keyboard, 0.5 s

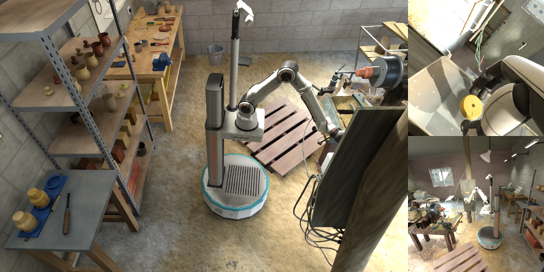R 792 1142 851, -5 1 -100, 99 16 -4, 56, tips 21 28 177, 34 105 179, 9 105 178, -14 58 91, -31 56 82. Base. Camera 1387, -4 72 69, 100 5 0

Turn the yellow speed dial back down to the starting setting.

> a1 k1 e1 l20 index 0 0 -1 ring 0 -1 2 little 1 -1 2
